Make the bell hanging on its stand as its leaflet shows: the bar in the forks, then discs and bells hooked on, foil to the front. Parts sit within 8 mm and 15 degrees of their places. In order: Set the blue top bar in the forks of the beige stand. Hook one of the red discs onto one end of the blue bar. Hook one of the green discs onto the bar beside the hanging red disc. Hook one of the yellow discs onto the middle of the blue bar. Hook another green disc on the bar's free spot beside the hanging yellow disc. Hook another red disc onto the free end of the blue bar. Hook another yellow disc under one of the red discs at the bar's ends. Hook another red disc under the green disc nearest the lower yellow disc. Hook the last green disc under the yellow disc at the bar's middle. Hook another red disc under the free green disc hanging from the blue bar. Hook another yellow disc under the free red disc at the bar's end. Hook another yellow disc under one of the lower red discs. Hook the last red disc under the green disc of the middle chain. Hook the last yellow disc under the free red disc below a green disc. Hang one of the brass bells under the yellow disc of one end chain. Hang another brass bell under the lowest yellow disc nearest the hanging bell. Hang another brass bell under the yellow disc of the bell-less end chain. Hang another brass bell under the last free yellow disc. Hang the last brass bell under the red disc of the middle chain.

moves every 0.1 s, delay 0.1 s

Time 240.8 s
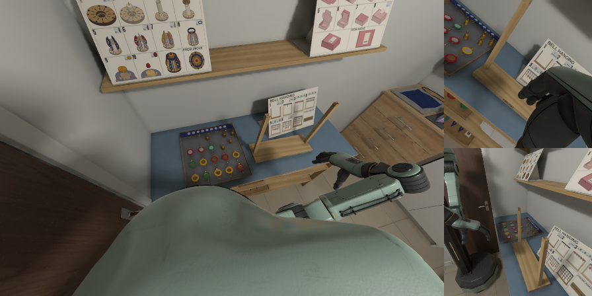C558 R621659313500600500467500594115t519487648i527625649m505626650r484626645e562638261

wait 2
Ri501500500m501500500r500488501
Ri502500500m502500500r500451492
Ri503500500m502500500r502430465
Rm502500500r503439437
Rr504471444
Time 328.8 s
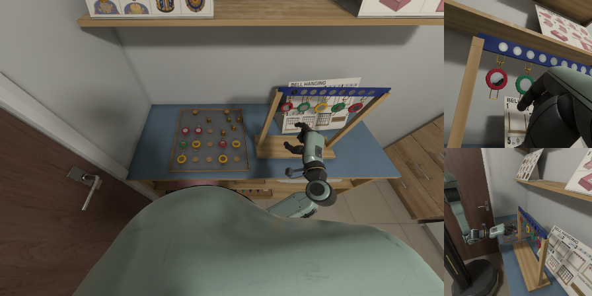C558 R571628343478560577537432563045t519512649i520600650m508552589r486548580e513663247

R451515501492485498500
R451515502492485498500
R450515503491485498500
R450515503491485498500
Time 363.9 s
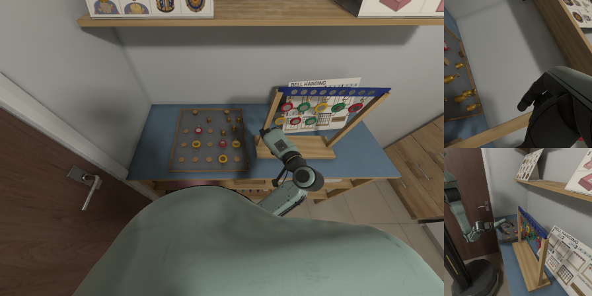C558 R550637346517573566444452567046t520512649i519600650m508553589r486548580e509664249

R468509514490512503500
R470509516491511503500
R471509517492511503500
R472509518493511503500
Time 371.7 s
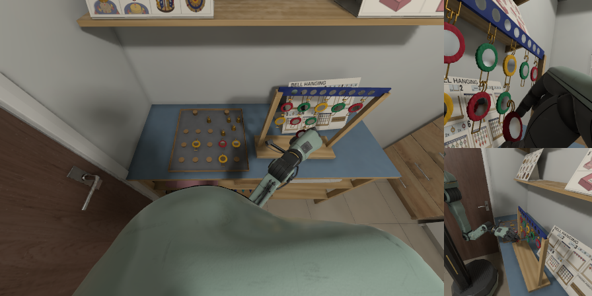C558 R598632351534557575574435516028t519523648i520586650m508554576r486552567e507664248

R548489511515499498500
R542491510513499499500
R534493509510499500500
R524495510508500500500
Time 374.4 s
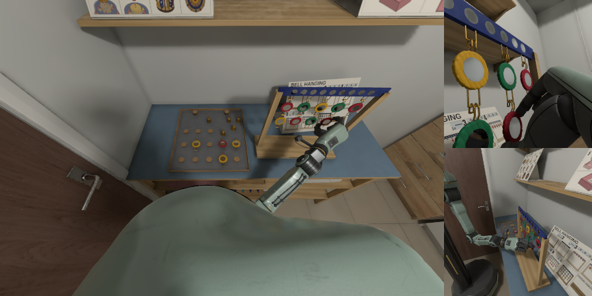C558 R623629364531535589574433501031t520521648i519588650m508554576r486552567e523659260

Ri500501500
Rt500495500i500505500m500500501r500500501
Rt500492500i500511500m500499506r500498505
Rt500491500i500511500m500498509r500499506
Rt500495500m500498509r500499506
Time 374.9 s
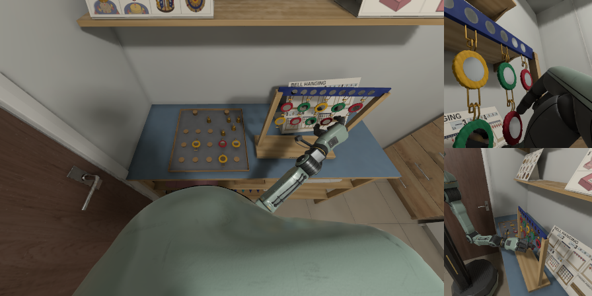C558 R623629364531535589574433501042t519514648i519598650m508553581r487551572e523659259

Rm500500507r500499506
Rm500501505r500498505
R500500499r500498505
hold
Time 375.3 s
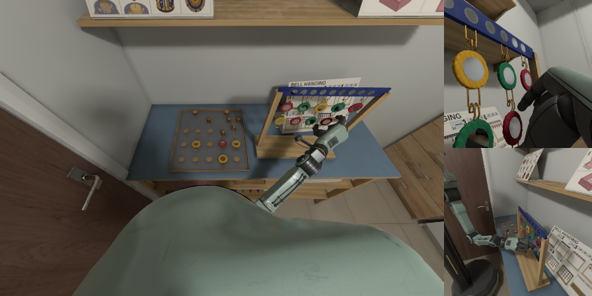C558 R623629363531535589574433501045t519512648i519600650m508553589r487549578e523659259

R499500494
R499500486
R491503480497499501500
R476508479492498502500
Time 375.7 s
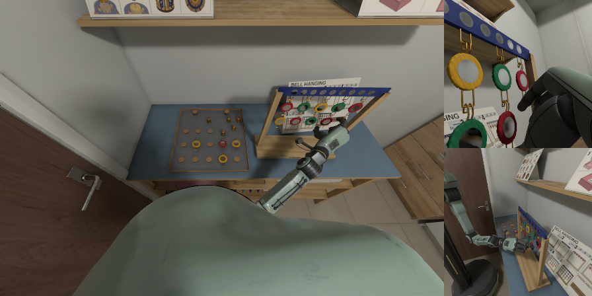C558 R620630357529538588575434504046t519512648i519600650m508553589r487548580e520661256

R462512480489498502500
R455513482487498502500
R452513484485497503500
R451513487485497504500
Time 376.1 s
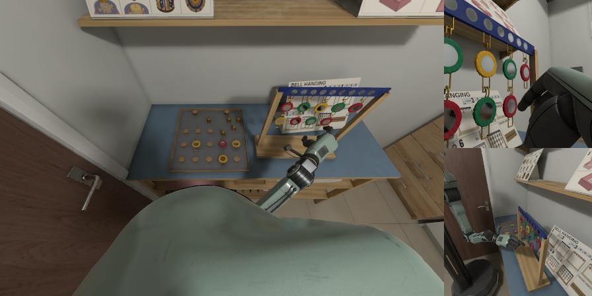C558 R601636349525556579577439519046t519512648i519600650m508553589r487548580e508664247

R450514491485497504500
R449515495484497503500
R449515498484497503500
R449515500485496504500
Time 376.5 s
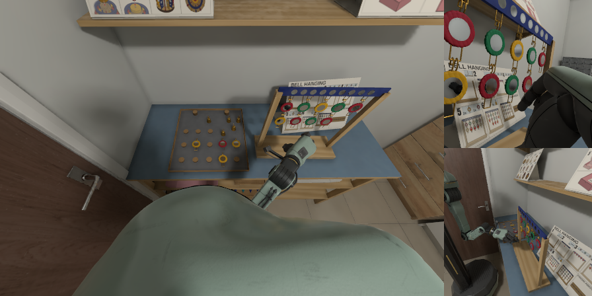C558 R578644346520574565578449535046t519512648i519600650m508553589r487548580e498665240

R449516501485495504500
R448516502485495504500
R448516502485495504500
R449516502485495504500
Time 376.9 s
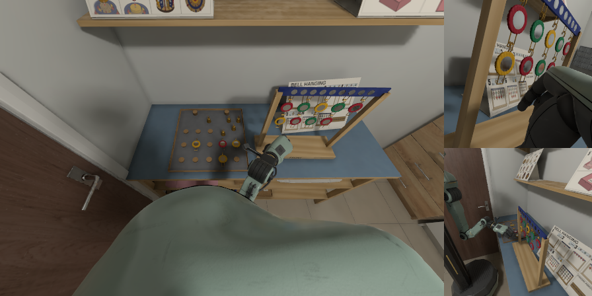C558 R558650345513586550578460548046t519512648i519600650m508553589r487548580e496665237

R448516502485495504500
R448516502485495504500
R448516502485495504500
R448516503486496503500
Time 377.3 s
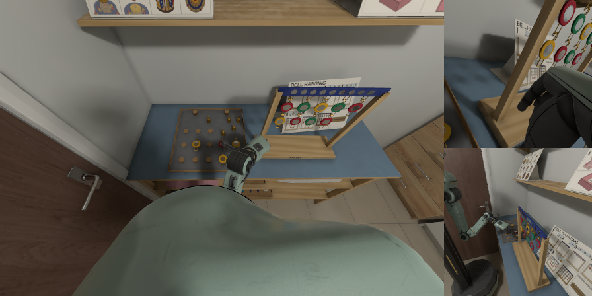C558 R535658345506595531576475560046t519512648i519600650m508553589r487548580e497665239

R448516504486496503500
R449517504485496504500
R453516503486496504500
R459514502488497503500
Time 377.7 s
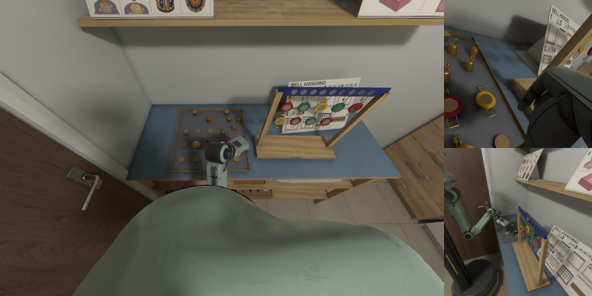C558 R511666344502600509574493567046t519512648i519600650m508553589r487548580e497664247

R469512501490497502500
R478511501493498501500
R487508501496499501500
hold
